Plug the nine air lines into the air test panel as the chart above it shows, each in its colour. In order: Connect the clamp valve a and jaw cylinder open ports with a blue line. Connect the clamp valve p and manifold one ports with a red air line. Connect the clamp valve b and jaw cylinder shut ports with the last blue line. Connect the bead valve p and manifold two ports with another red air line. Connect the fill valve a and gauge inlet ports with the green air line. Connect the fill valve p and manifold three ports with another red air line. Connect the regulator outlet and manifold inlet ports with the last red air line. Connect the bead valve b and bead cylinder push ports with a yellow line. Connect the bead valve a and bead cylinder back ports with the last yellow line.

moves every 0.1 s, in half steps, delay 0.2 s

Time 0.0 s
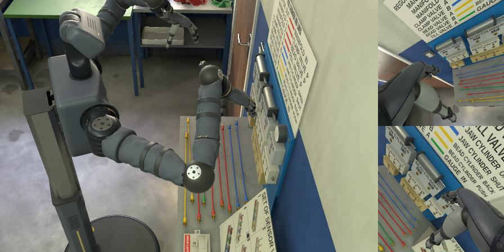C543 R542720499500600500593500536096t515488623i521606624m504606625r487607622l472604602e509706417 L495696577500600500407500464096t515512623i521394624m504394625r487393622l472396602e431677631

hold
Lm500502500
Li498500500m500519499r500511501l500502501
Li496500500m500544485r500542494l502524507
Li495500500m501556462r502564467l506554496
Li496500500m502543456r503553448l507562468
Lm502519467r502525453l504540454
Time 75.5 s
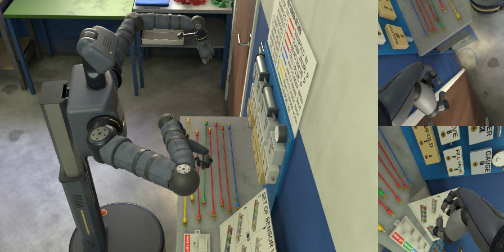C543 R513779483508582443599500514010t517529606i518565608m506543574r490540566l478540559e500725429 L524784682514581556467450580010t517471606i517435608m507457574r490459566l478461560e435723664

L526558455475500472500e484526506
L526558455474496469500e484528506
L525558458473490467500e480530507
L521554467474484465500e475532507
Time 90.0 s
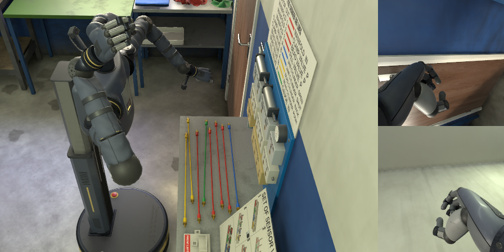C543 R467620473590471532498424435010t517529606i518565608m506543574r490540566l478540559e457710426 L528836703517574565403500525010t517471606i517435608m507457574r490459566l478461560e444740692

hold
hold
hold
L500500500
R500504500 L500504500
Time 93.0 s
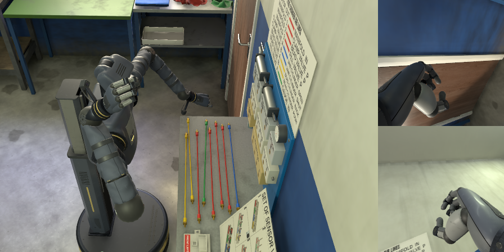C543 R467669473590471532498424435010t517529606i518565608m506543574r490540566l478540559e456760425 L528885704517574565403500525010t517471606i517435608m507457574r490459566l478461560e445789691

R498542499e500544500 L500542500e498544499
R498544499e500544500 L500544500e500546500
R500546500e498546499 L500546500e500546500
R500548500e498548499 L500548500e503546499
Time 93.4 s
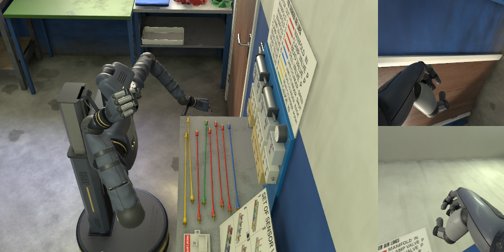C543 R467678473590470532498424435010t517529606i518565608m506543574r490540566l478540559e457769425 L528894704517574565403500525010t517471606i517435608m507457574r490459566l478461560e445798691

R500546500e500546500 L500546500e500546500
R500544500e502544501 L500544500e500546500
R500544500e500544500 L500544500e500544500
R500544500e500544500 L500544500e500544500
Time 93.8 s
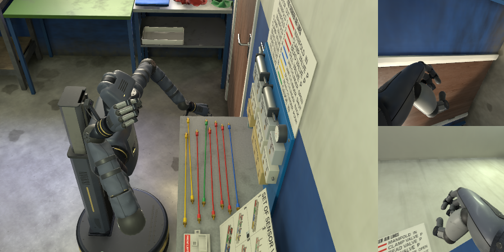C543 R467688473590471532498424435010t517529606i518565608m506543574r490540566l478540559e456779425 L528904704517574565403500525010t517471606i517435608m507457574r490459566l478461560e445808691

R500542500e500544500 L500542500e497544501
R501544498e502544501 L500544500e497544501
R500542500e502542501 L500542500e500542500
R500542500e500542500 L500542500e500542500
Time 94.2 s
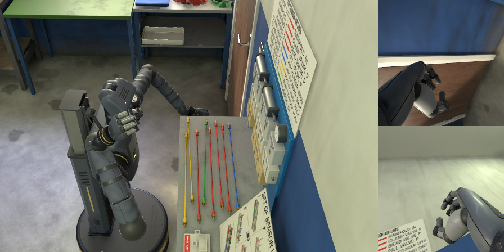C543 R467697473590471532498424435010t517529606i518565608m506543574r490540566l478540559e457788425 L528913704517574565403500525010t517471606i517435608m507457574r490459566l478461560e445818691

R500544500e498544499 L500542500e500544500
R498542499e500542500 L498542499e498542499
R500540500e500540500 L500540500e500540500
R500540500e500540500 L500540500e500540500
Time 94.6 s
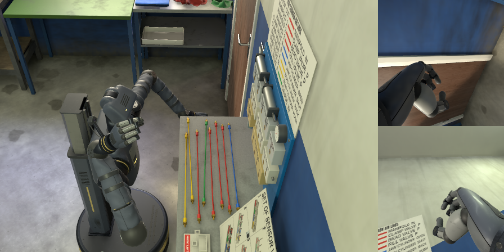C543 R467707473590471532498424435010t517529606i518565608m506543574r490540566l478540559e456797425 L528923704517574565403500525010t517471606i517435608m507457574r490459566l478461560e445827691

R500540500e500540500 L500540500e500540500
R500538500e502538501 L500538500e497540501
R500532500e503534503 L500532500e496536500
R500524500e504528506 L500526500e493532501
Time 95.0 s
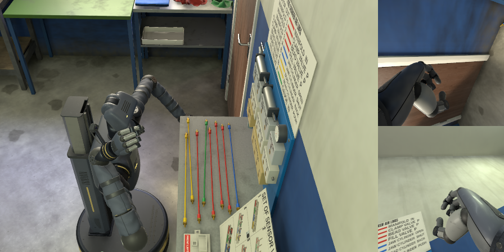C543 R467715473590471532498424435010t517529606i518565608m506543574r490540566l478540559e457806425 L528931704517574565403500525010t517471606i517435608m507457574r490459566l478461560e445835691

R500518500e503520503 L500518500e495524502
R500512500e500512500 L498512499e497514501
R498506499
hold
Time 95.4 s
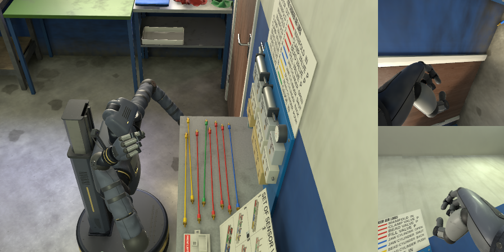C543 R467720473590471532498424435010t517529606i518565608m506543574r490540566l478540559e457810426 L528936704517574565403500525010t517471606i517435608m507457574r490459566l478461560e443840692

hold
hold
hold
R500504500 L500504500
R500512500e500512500 L500510500e502512501
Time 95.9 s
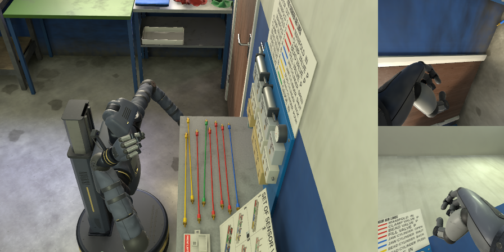C543 R467720473590471532498424435010t517529606i518565608m506543574r490540566l478540559e457810426 L528936704517574565403500525010t517471606i517435608m507457574r490459566l478461560e444840692

R500520500e502520501 L500520500e500520500
R500526500e502526501 L501526498e500528500
R500532500e500532500 L500532500e500534500
R500540500e498540499 L500540500e500540500
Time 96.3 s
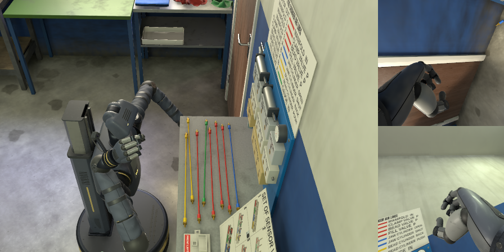C543 R467724473590471532498424435010t517529606i518565608m506543574r490540566l478540559e457814426 L528940704517574565403500525010t517471606i517435608m507457574r490459566l478461560e444844692

R500546500e498546499 L500546500e503544499
R500552500e497550497 L500552500e507548499
R500550500e497548497 L502550501e507546499
R500544500e498542499 L500544500e503542499
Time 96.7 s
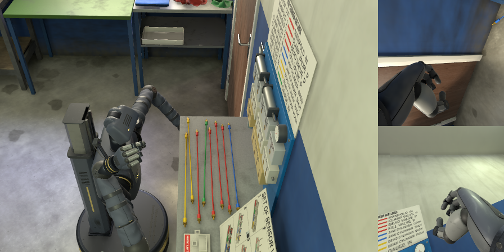C543 R467734473590471532498424435010t517529606i518565608m506543574r490540566l478540559e457824425 L528950704517574565403500525010t517471606i517435608m507457574r490459566l478461560e444853691

R500540500e500540500 L500538500e500540500
R500540500e500540500 L500540500e500540500
R500538500e502538501 L500540500e500540500
R498536499e502538501 L500538500e500538500
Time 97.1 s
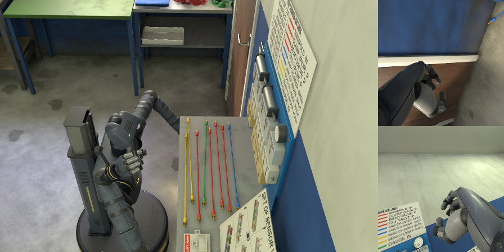C543 R467743473590471532498424435010t517529606i518565608m506543574r490540566l478540559e456833425 L528959704517574565403500525010t517471606i517435608m507457574r490459566l478461560e445862691

R498538499e500540500 L498538499e497540501
R500544500e498544499 L500542500e500542500
R500546500e498546499 L500546500e503544499
R500544500e502544501 L500544500e500544500
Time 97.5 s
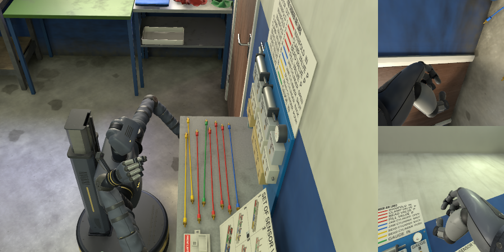C543 R467752473590471532498424435010t517529606i518565608m506543574r490540566l478540559e456841425 L528968704517574565403500525010t517471606i517435608m507457574r490459566l478461560e445871691

R500544500e500544500 L500544500e498544499
R500542500e500542500 L500542500e498542499
R501540498e500542500 L500540500e500540500
R501542498e500544500 L500542500e500542500
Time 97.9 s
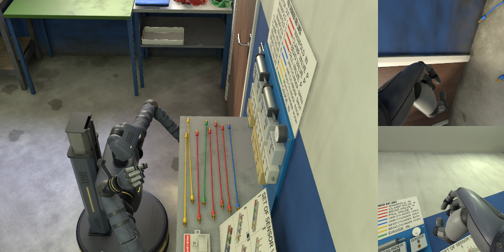C543 R467761473590471532498424435010t517529606i518565608m506543574r490540566l478540559e456851425 L528977704517574565403500525010t517471606i517435608m507457574r490459566l478461560e445880691

R500544500e500544500 L500542500e497544501
R500544500e500544500 L500544500e500544500
R499542502e502540501 L500542500e500542500
R500540500e500540500 L500540500e500540500
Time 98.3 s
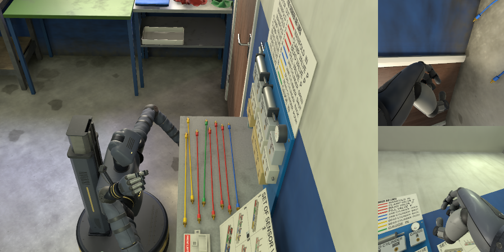C543 R467770473590471532498424435010t517529606i518565608m506543574r490540566l478540559e456860425 L528986704517574565403500525010t517471606i517435608m507457574r490459566l478461560e445889691

R500540500e500542500 L497542501e500540500
R500544500e500544500 L500544500e500544500
R500544500e500544500 L501544498e500544500
R500542500e500542500 L500542500e500544500
